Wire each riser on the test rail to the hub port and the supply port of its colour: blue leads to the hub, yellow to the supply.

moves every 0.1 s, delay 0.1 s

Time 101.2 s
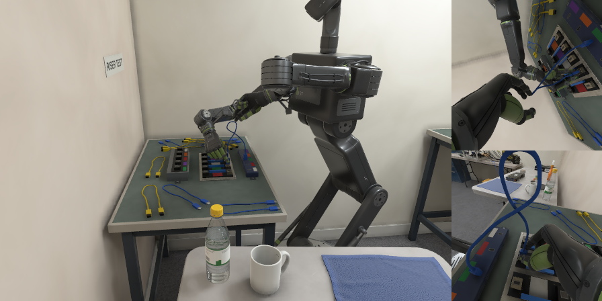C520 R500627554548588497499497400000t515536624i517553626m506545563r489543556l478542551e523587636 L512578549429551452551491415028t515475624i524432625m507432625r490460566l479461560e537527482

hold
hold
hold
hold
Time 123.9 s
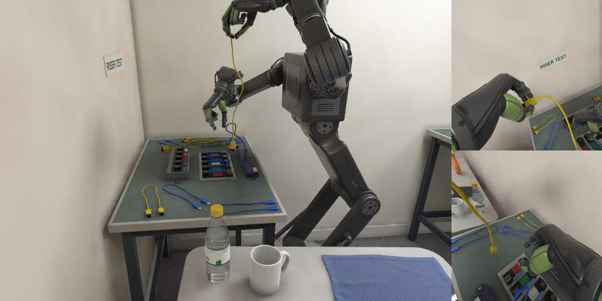C520 R492583537520594473420500441016t515525624i515569625m506543574r490540566l478539560e508572634 L505497501458586528591542508013t515468624i524440626m506440625r489457556l478458551e558514431

hold
hold
hold
hold
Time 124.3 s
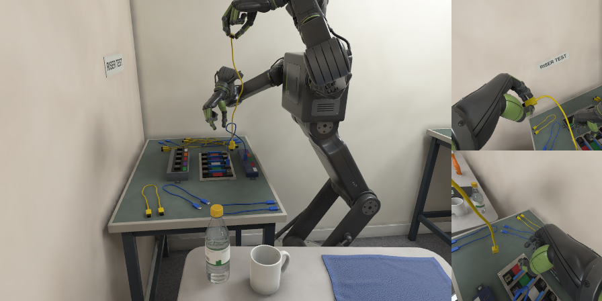C520 R492583537520594473420500441016t515525624i515569625m506543574r490540566l478539560e508572634 L505497501458586528591542508013t515468624i524440626m506440625r489457556l478458551e558514431

hold
hold
hold
hold
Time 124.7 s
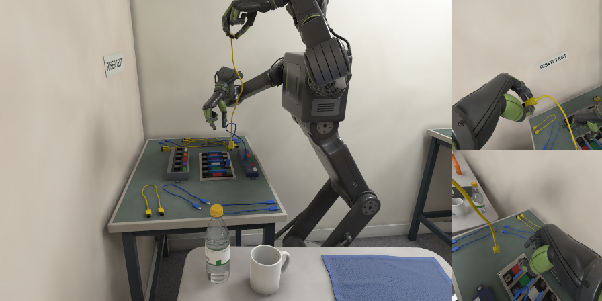C520 R492583537520594473420500441016t515525624i515569625m506543574r490540566l478539560e508572634 L505497501458586528591542508013t515468624i524440626m506440625r489457556l478458551e558514431

hold
hold
hold
hold
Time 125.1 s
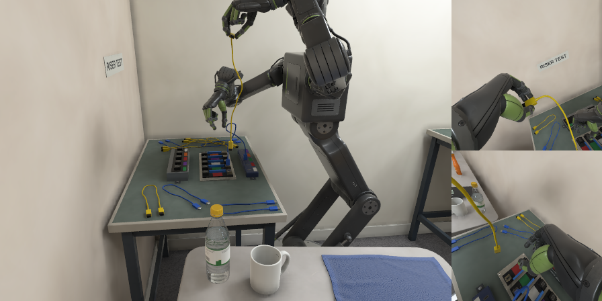C520 R492583537520594473420500441016t515525624i515569625m506543574r490540566l478539560e508572634 L505497501458586528591542508013t515468624i524440626m506440625r489457556l478458551e558514431

hold
hold
hold
hold
hold
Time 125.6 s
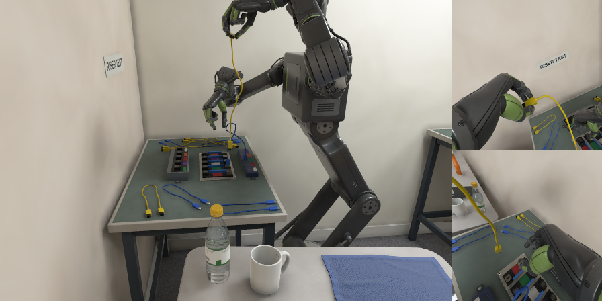C520 R492583537520594473420500441016t515525624i515569625m506543574r490540566l478539560e508572634 L505497501458586528591542508013t515468624i524440626m506440625r489457556l478458551e558514431

hold
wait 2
R500503500500493500500
R498508498500484501500
R497512496500477501500
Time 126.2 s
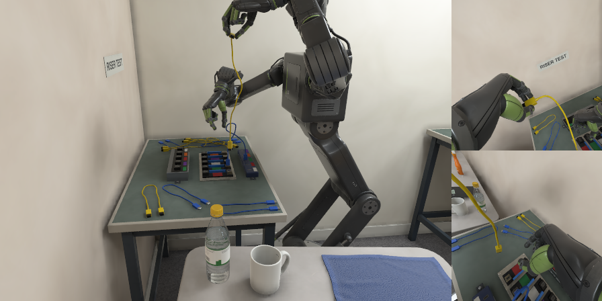C520 R491584537522594475424500435016t515525624i515569625m506543574r490540566l478539560e508572635 L505497501458586528591542508013t515468624i524440626m506440625r489457556l478458551e558514431

R498514495499473501500
R501514493499472501500
R503514492499472502500
R505510492499476502500
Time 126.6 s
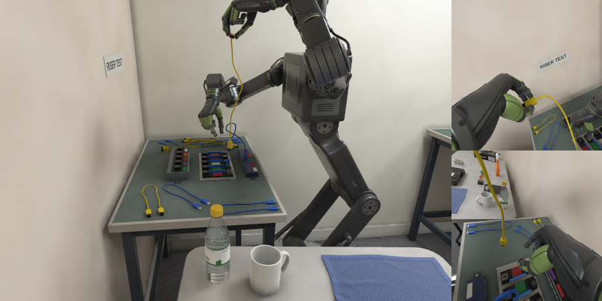C520 R491591534529594485455500411016t515525624i515569625m506543574r490540566l478539560e507573631 L505497501458586527591542508013t515468624i524440626m506440625r489457556l478458551e558514431

R506506494499482501500
R508502495500488501500
R509500496500494501500
R506499498
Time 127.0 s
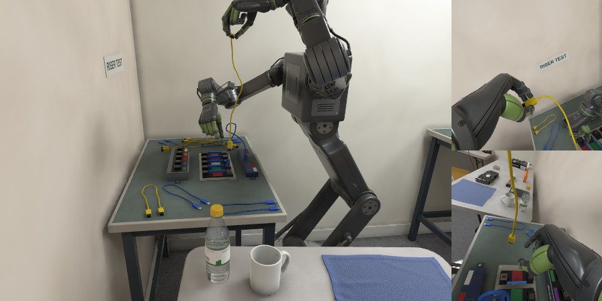C520 R494593531531595492478499402016t515525624i515569625m506543574r490540566l478539560e506573627 L505497501458586528591542508013t515468624i524440626m506440625r489457556l478458551e558514431

R503499500500499500500
hold
R501499501
hold
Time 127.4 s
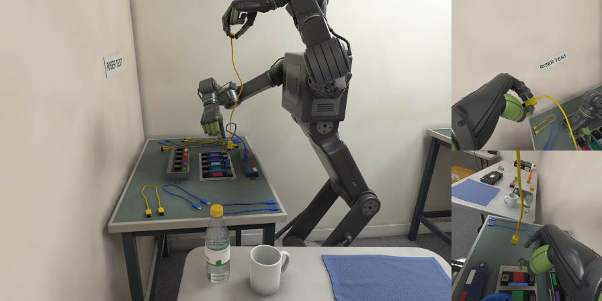C520 R495594531531595493479499402016t515525624i515569625m506543574r490540566l478539560e506573627 L505497501458586528591542508013t515468624i524440626m506440625r489457556l478458551e558514431

Li499506498
R501499499
R502501489
R504502479501500501500
R510503480502500501500
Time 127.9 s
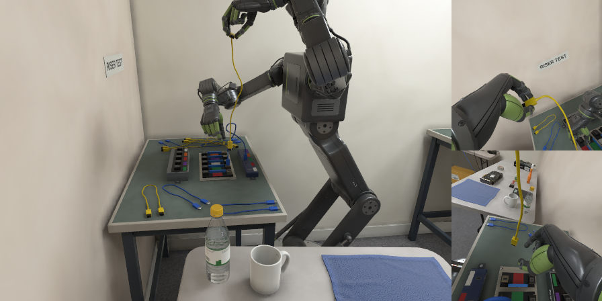C520 R495594528531595493479499402016t515525624i515569625m506543574r490540566l478539560e505573622 L505497501458586527591542508013t515468624i524440626m506440625r489457556l478458551e558514431

R516503486
R517502493501501501500
R513501498 L502498503
R507500501500500500500
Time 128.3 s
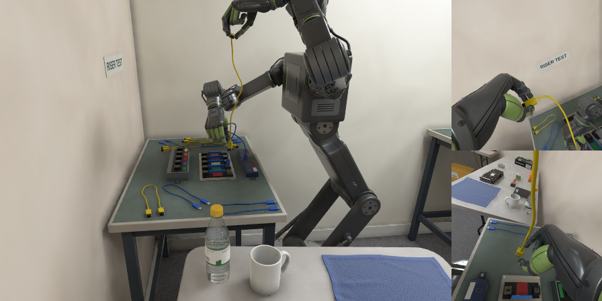C520 R501595522529595495479501402016t515525624i515569625m506543574r490540566l478539560e505574619 L505497501458586528591542508013t515468624i524440626m506440625r489457556l478458551e557514431

hold
R501499501
Rt500503500i500496500
hold
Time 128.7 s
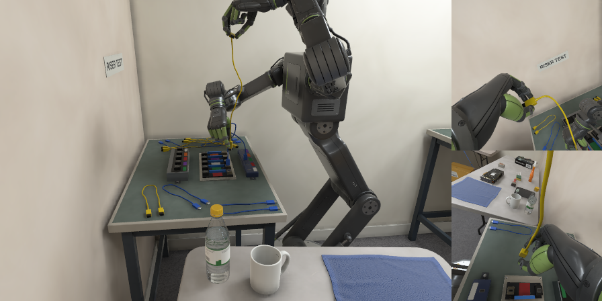C520 R502596522530595495479501402016t515525624i515568625m506543574r490540566l478539560e505574619 L505497501458586528591542508013t515468624i524440626m506440625r489457556l478458551e558514431

Rt500503501i500496500
Rt500503501i500495500
Rt500504500
R501499501t500505500i500495500
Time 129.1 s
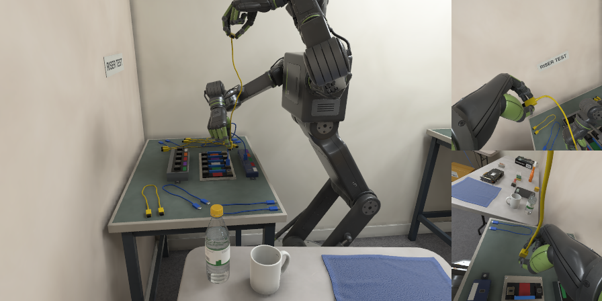C520 R502596522530595495479501402009t515529625i515563625m506544574r490540566l478539560e505574619 L505497501458586528591542508013t515468624i524440626m506440625r489457556l478458551e558514431

Rt500505500i501495500
Rt500505500i501495500
Rt500505500i501495500
Rt500503499i500497499
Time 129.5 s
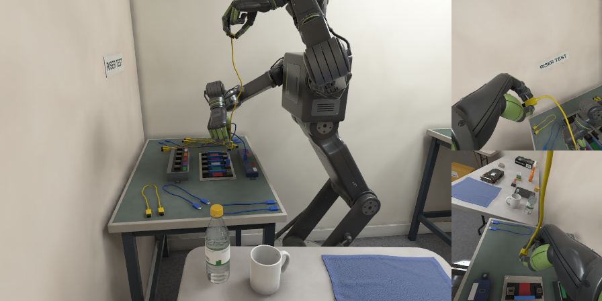C520 R502596522530595495479501402002t515534625i516558626m506544574r490540566l478539560e505574619 L505497501458586528591542508013t515468624i524440626m506440625r489457556l478458551e558514431

Rt501507497i501493497m500500498r500500498l501501498
Rt501511496i502489495m500500497r500500497
Rm500500497r500500497l501501497
Rt501511496m500500497r500500497
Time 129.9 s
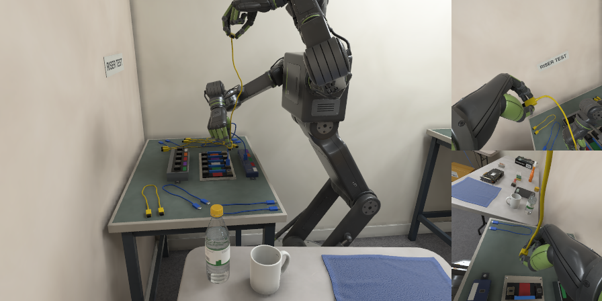C520 R502596522530595495479501402001t515535624i517557625m506544572r490541564l479540558e505574619 L505497501458586528591542508013t515468624i524440626m506440625r489457556l478458551e558514431

Rm500500497r500500497l500500498
Rt501511497m500500497r500500497l500500498
Rm500500497r500500497l500500498
hold
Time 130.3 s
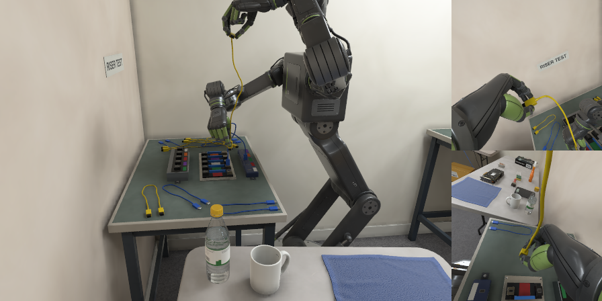C520 R502596522530595495479501402000t515535624i517557625m506544569r490540560l479540555e505574619 L505497501458586528591542508013t515468624i524440626m506440625r489457556l478458551e558514431

Rm500500497r500501497l500501498
hold
R501498502m500500497l500501498 L501499502
R498491506500498500500r500501498 L495504508501500499500
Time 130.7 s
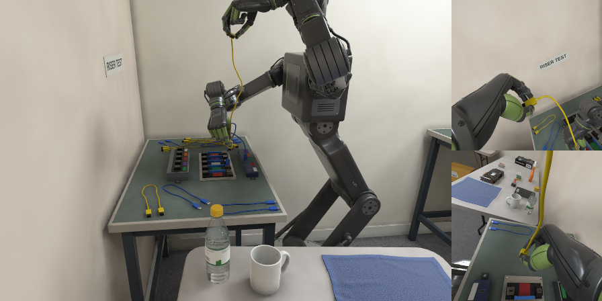C520 R502596522530595495479501402000t515535624i517557625m507544565r490541557l478541552e505574619 L505497501458586528591542508013t515468624i524440626m506440625r489457556l478458551e557514431

R494482512500497500500 L487510515502500498500
R486481523499495500500t502511497m500501498r499501499l500501499 L481521522503500497500
R479488535499494499500 L477532526504499496500
R475497541499493499500e501491526 L476539526505499495500
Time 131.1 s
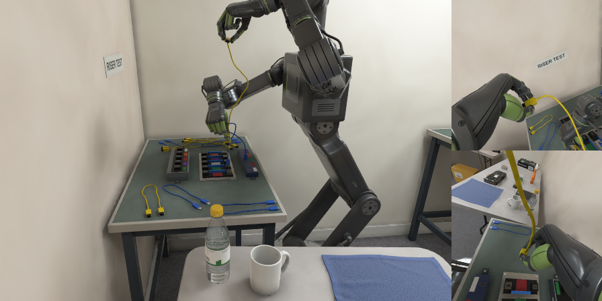C520 R497590529530595496484501401001t515535624i517557625m507545563r490542556l478542551e504570625 L498504507461587531592538509013t515468624i524440626m506440625r489457556l478458551e551516434

R475504542500493499500e503494524 L477541525505499495500
R476510540500493499500 L479541524505499495500
R477515539500493499500 L479542523505500495500
R477519538500493500500 L479542523505500495500e482517509
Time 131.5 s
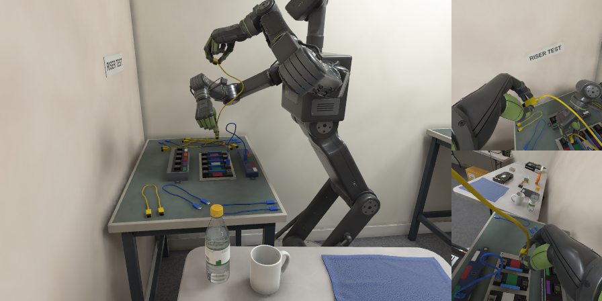C520 R486593546532595499494501400001t515535624i517557625m507545562r490542556l478542551e506569634 L488522518468587536595530513013t515468624i524440625m506440625r489457556l478458551e542523437

R478524536500494500500 L479542523505499495500
R480530532499494499500 L479543523505499495500
R483534528499493499500 L479544522505499495500
R487534521500494500500 L480543521505499495500
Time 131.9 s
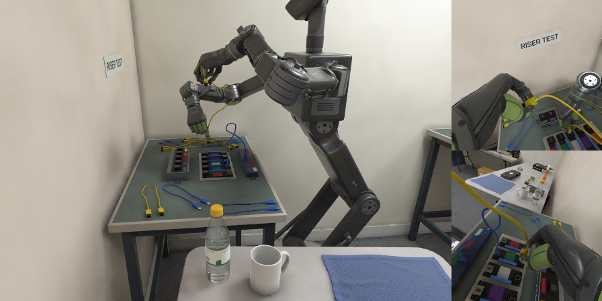C520 R477604561534594501504500400001t515535624i517557625m507545562r490542556l478542551e509572637 L479542528474587543597521515013t515468624i524440625m506440625r489457556l478458551e534532442

R492532513500495500500 L480543521505499495500
R497526506 L481544520505499496500
R499519502 L482544520504499496500
R500510501 L484541518504499496500
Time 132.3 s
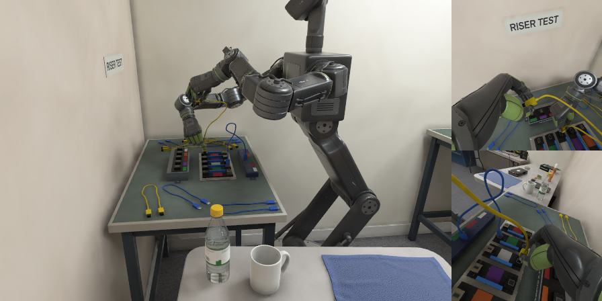C520 R474617566534594503510500401001t515535624i517557625m507545562r490542556l478542551e510575635 L470561537480585548598512518013t515468624i524440625m506440625r489457556l478458551e528543449

L486537515504499496500
L490529510503499497500
L495520505502499498500
L499511502
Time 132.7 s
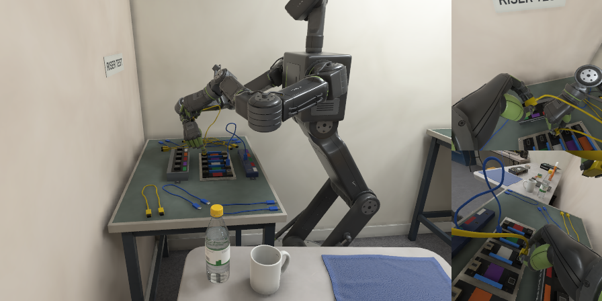C520 R473619567534594503510500401001t515535624i517557625m507545562r490542556l478542551e510575635 L464576543485584552598506519013t515468624i524440625m506440625r489457556l478458551e526551453

L500504501501500500500
hold
L501499500
Lt501489497i499507498
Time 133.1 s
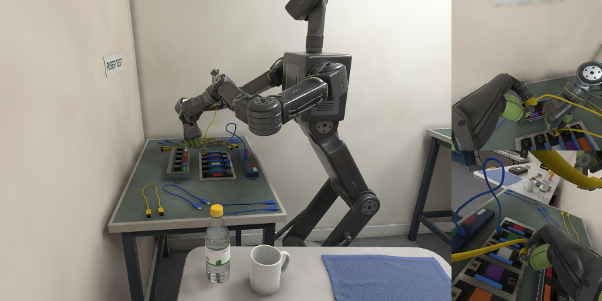C520 R473619567534594503510500401001t515535624i517557625m507545562r490542556l478542551e510575635 L464578543485583553598505519013t515468624i524440625m506440625r489457556l478458551e526552453

hold
hold
hold
hold
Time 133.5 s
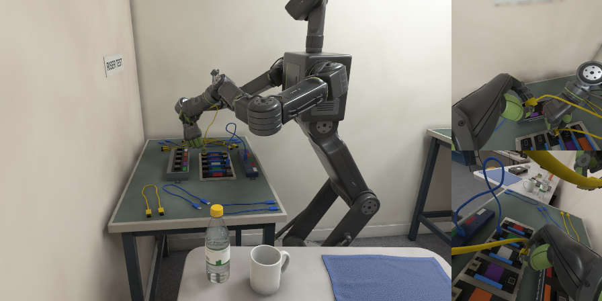C520 R473619567534594503510500401001t515535624i517557625m507545562r490542556l478542551e510575635 L464578543485583553598505520013t515468624i524441625m506441625r489457556l478458551e526552453

R501499499 L501499499
hold
L502499499
hold
hold
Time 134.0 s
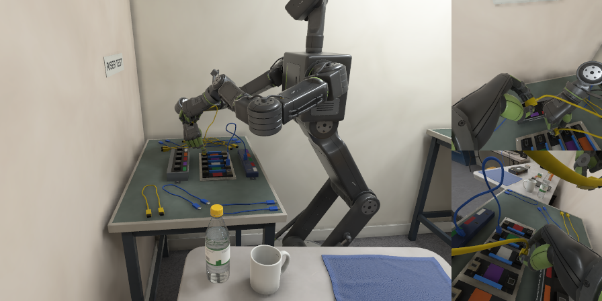C520 R473619566534594503510500401001t515535624i517557625m507545562r490542556l478542551e510575635 L464578543485583553598505520013t515468624i524441625m506441625r489457556l478458551e527552453

R502506500503504501500
R502514500506508502500
R502513500
R501508500
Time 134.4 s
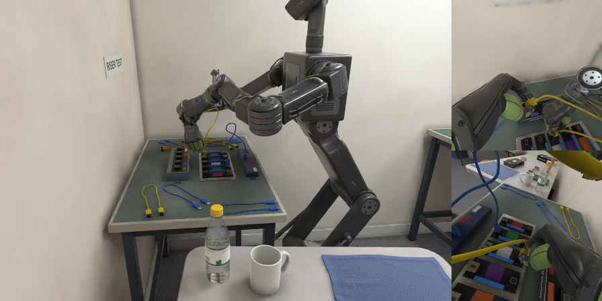C520 R474624566533594506503505400001t515535624i517557625m507545562r490542556l478542551e511577636 L464578543485583553598505520013t515468624i524441625m506441625r489457556l478458551e527552453

R501505500t503511496i501490497r500501500
R501504500
R501503500
R501503501 L501498500
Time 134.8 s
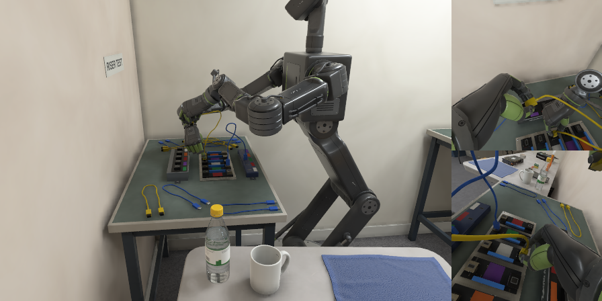C520 R474626566533594506503505400000t517536624i516558625m507545562r490543556l478542551e512577635 L464578543485583553598505520013t515468624i524441625m506441625r489457556l478458551e527552453

R501503501
Rt500509497
hold
hold
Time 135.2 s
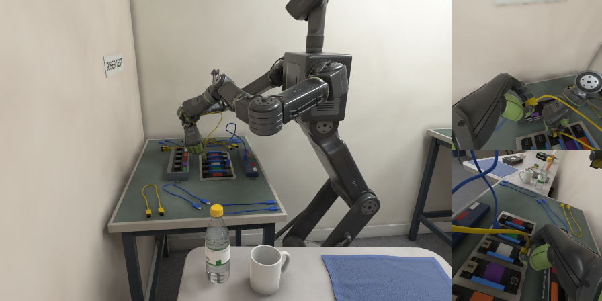C520 R473626566533594506503505400000t517536624i516558625m507545562r490543556l478542551e512577635 L464578543485583553598505520013t515468624i524441625m506441625r489457556l478458551e527551453

Rt501516494i503481492m500500501r500500501l501499501
R501502501t502525489i505473487
R501503502
R501505503t502525489r500500499l500500499
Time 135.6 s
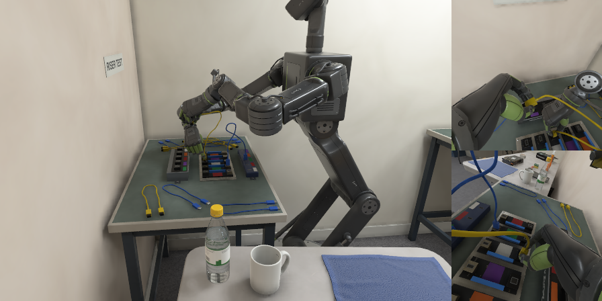C520 R473626566533594506503505400000t517537623i516557625m507545563r490543557l478541552e512577635 L464578543485583553598505520013t515468624i524441625m506441625r489457556l478458551e527551453

R501506503
R501507503501501500500
hold
hold
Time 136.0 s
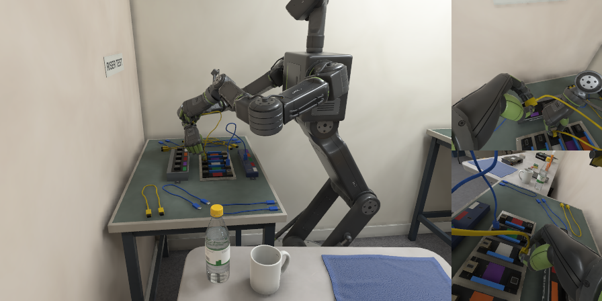C520 R473626566533594505502505400000t517537623i516557625m507545563r490543556l478541551e512578635 L464578543485583553598505520013t515468624i524441625m506441625r489457556l478458551e527551453

hold
Rt502532485i507466481
Rt502533483i507465479
R502508503t502534483i507464479
R502509504
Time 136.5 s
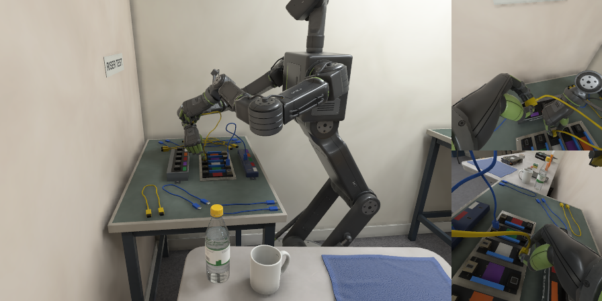C520 R473627566533594505502505400000t517537623i517557625m507545563r490543556l478541551e512578635 L464578543485583553598505520013t515468624i524441625m506441625r489457556l478458551e527551453

R502511505
R503512505t503534482
hold
hold
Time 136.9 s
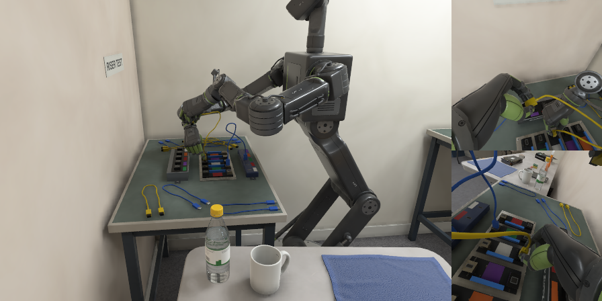C520 R473627566533594505502504400000t517538623i517558625m507545563r490543556l478541551e512578635 L464578543485583553598505520013t515468624i524441625m506441625r489457556l478458551e527551453

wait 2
Rt504540476i508458472
Rt504541474i509457470
R503513506
R504514506t505539475
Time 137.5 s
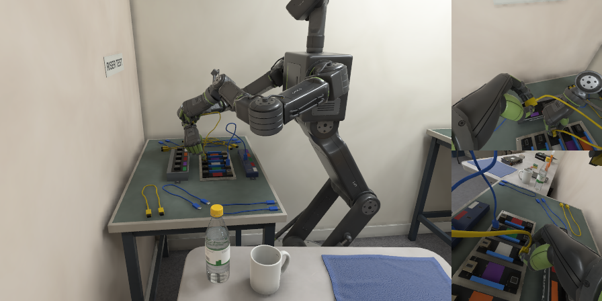C520 R473627567533594505502504400000t517542621i516561626m507545563r490543556l478541551e512578635 L464578543485583553598505520013t515468624i524441625m506441625r489457556l478458551e527552453

R504513506t505535478i510452469
R504513504
R504513504t504529481i511447468
hold
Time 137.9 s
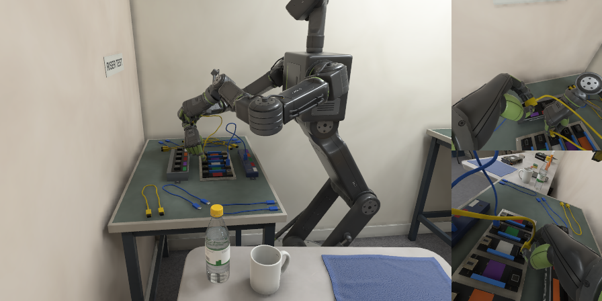C520 R473628567533594505502504400000t518550618i515568626m507545563r490543556l478541551e512578636 L464578543485583553598505519013t515468624i524441625m506441625r489457556l478458551e527551453

hold
hold
hold
hold
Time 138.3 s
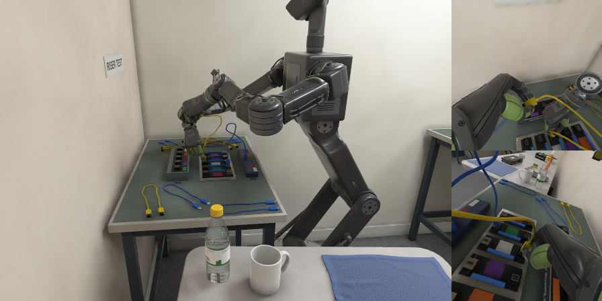C520 R473628568533594505502504400000t518550618i515568626m507545563r490543556l478541551e512578636 L464578543485583553598505520013t515468624i524441625m506441625r489457556l478458551e527551453

R506513505
R507514506
R507516506
R507517505t503526484
R507517505
